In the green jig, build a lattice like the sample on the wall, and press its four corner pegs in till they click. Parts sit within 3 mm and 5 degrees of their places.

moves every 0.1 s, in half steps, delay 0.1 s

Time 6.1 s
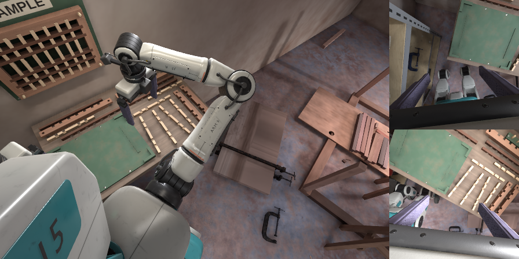C561 R469657356500600500550500587128e541606345 L405655284500600500549500587128e377615220

hold
B500500498
B500500494
B501500488
B502500482
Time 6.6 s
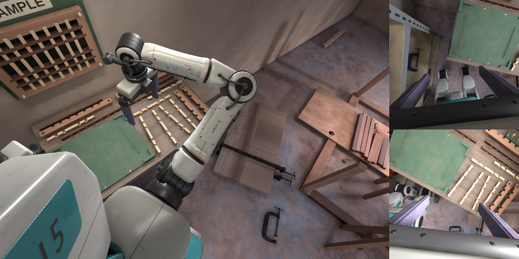C561 R471657356500600500551500586128e543606344 L406655285500600500551500586128e377615222

B502500475
R502500500 B502500469
B502500464
B503500459
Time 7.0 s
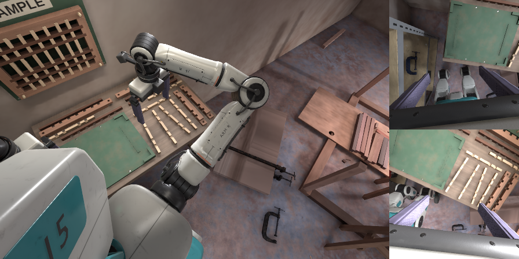C561 R482657357500600500559500581128e553607338 L411655292500600500559500581128e376615232

L502500502 B503500454
B504500449
B504500444
B504499439
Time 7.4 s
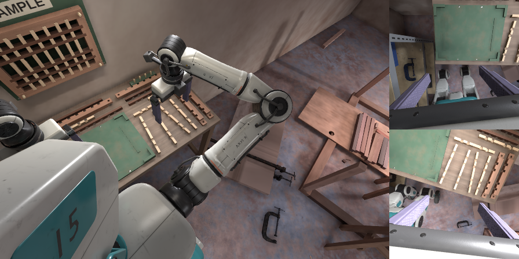C561 R501657356500600500571500571128e568607326 L421655304500600500571500571128e376615250

R502500500 B504499435
B505500432
B505500429
B505500426
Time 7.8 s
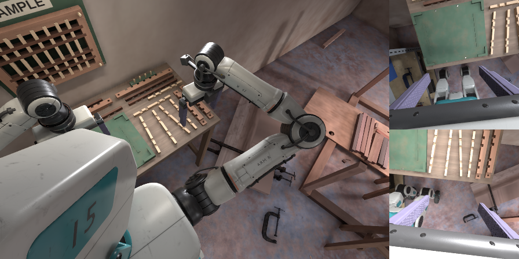C561 R526657351500600500584500554128e585607307 L436655316500600500584500554128e381615273

B505500423
B506499421
B506499419
B506500418
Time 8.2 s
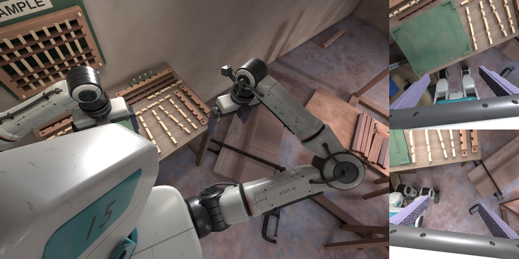C561 R552657338500600500595500532128e599607281 L457655326500600500595500532128e393615298

B505500418
B505499418
B506499417
B506500418
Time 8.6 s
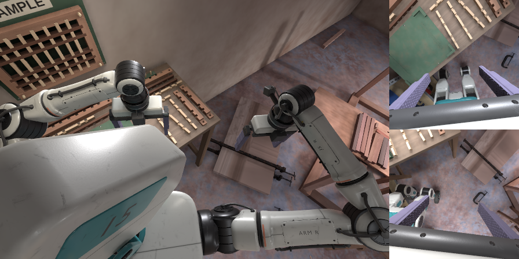C561 R576657317500600500600500506128e606607250 L480655331500600500600500506128e411615320

B506500419
B505500421
B505500423
B505499425
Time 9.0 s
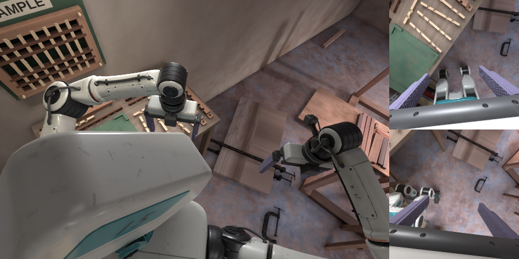C561 R592657293500600500598500482128e605607221 L503655329499600500598501482128e433615336

B505499428
B505500431
B505500434
B505500438
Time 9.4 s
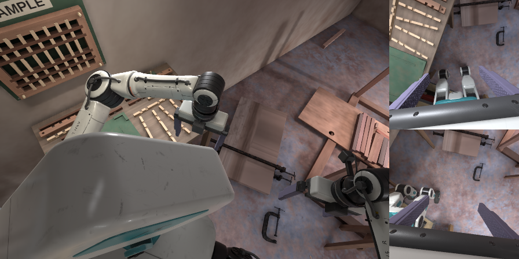C561 R602657269500600501592500461128e598607195 L522655324499600500592500461128e456615345

B504500443
B503500448
B503500453
B503500457
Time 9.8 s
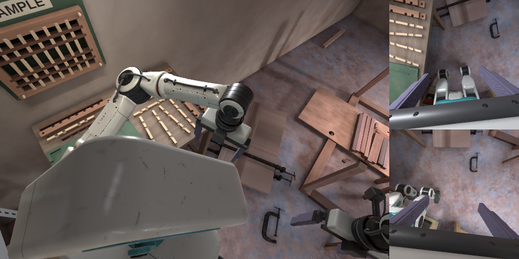C561 R605657249500600500584500446128e590607177 L536655317499600500584500446128e474615348

R500500502 B503500463
B502500469
L498500502 B502500474
B502500480
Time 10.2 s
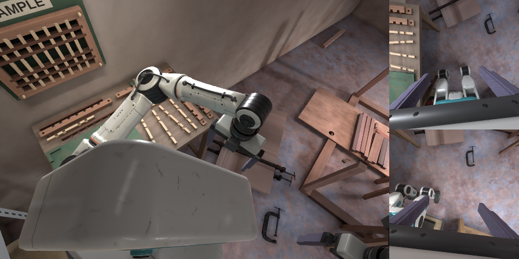C561 R605657237500600500578500438128e583607167 L543655311500600500578500438128e485615349

B501500486
R500500502 B500500492
R500500502 B502500497
B508500497
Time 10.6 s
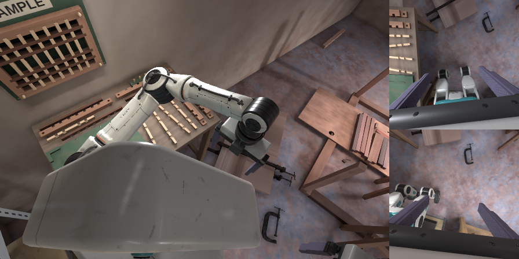C561 R605657234500600500576500435128e581606165 L546655310500600500576500436128e488615350

B518499493
B530499488
B540500484
B548500480
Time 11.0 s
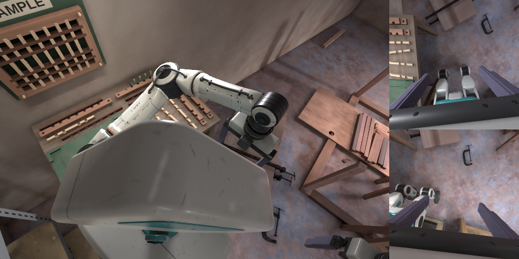C561 R613657239500600500574500433128e586606171 L556655317500600500574500433128e500615358

B555499478
B560498476
R502502498 B563498474
B564498474
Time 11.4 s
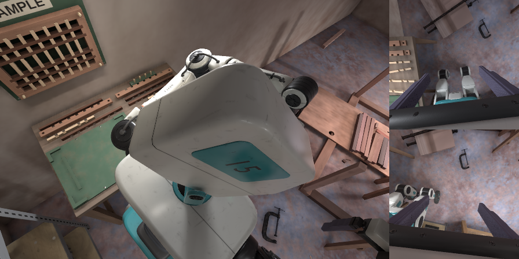C561 R630657249500600500569500428128e598607182 L579655330500600500569500428128e526615376

B564499474
B561499475
B557499477
B551499480
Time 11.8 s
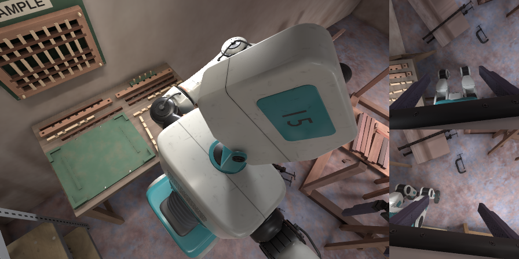C561 R649657257500600500563500422128e612607194 L604655343500600500563500423128e555615392

B543499482
R498498502 B534499486
R498498500 B524500490
B514500494
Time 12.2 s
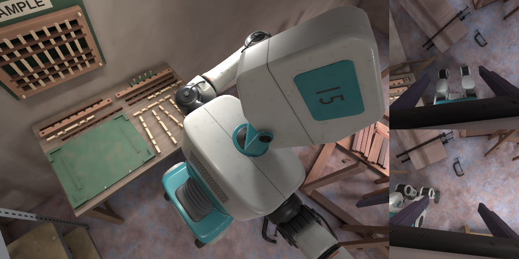C561 R660657262500600500560500420128e620606200 L619655349499600500560500420128e572615401

B504500499
B500500506
B499500515
B500500523
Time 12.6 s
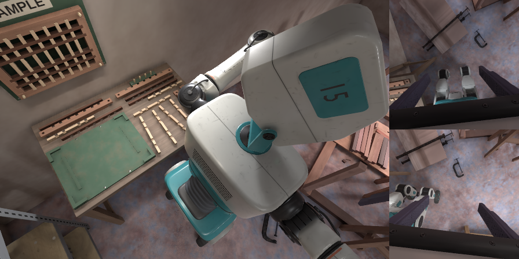C561 R661657264500600500561500421128e622606202 L618655351500600500561500421128e571615402

B501500531
R500500502 L500500502 B501500539
B500500546
R500500502 L498500502 B500500553
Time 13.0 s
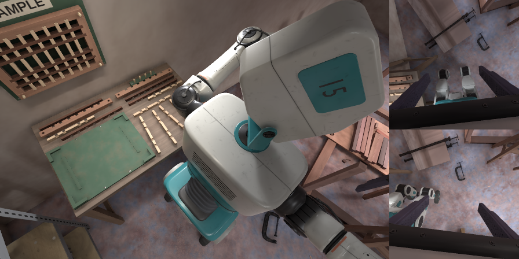C561 R665657279500600500570500428128e634606213 L612655360500600500570500429128e559615405

B500500559
B500500564
B500500569
B500500573
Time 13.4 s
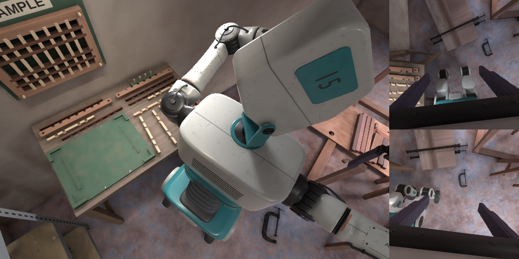C561 R667657304500600500583500444128e650606233 L599655373500600500583500444128e538615407

R500500502 B500500576
B500500578
B500500580
B500500580
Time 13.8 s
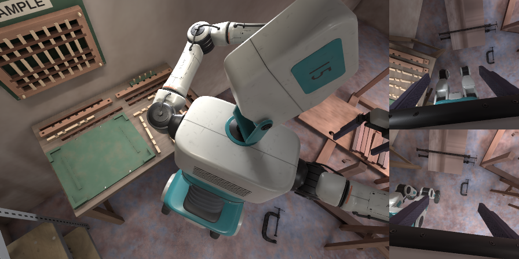C561 R662657335500600500594500465128e663606262 L580655386500600500594500465128e512615403

B500500579
B500500578
B500500576
B500500573
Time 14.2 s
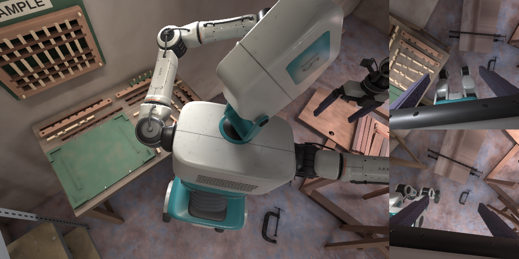C561 R650657364500600500599500489128e669606293 L558655393500600500599500489128e489615394

B500500569
B500500564
B500500558
B500500552
